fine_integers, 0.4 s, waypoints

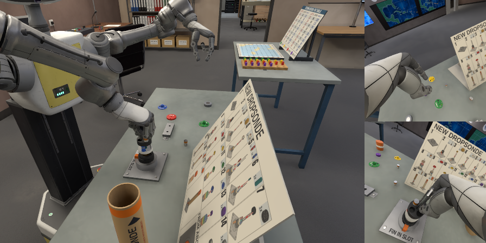R 555 -82 144, -1 17 -98, 96 26 4, 3, tips 16 37 134, 17 63 136, 7 49 67, -11 47 60. L 613 286 323, 9 -29 -95, -98 -19 -3, 9, tips 16 -33 134, 17 -69 136, 7 -47 80, -11 -44 71. Base. Camera 933 -574 566, -37 77 -52, 90 43 -1
55460,-8205,14382,-18337,-24037,-2047,320,1624,3667,13439,1699,6317,13550,718,4897,6748,-1086,4710,6007,61257,28619,32253,22625,-18850,3837,911,1562,-3256,13391,1658,-6875,13560,679,-4699,8034,-1080,-4355,7146,0,0,0

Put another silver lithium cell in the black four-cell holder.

55469,-8210,14226,-18367,-24040,-2060,585,1610,3490,13452,1704,6557,13576,708,4872,6815,-1084,4646,6018,61256,28617,32255,22635,-18860,3823,946,1590,-3234,13396,1638,-6862,13558,670,-4682,8022,-1078,-4355,7156,1,0,1
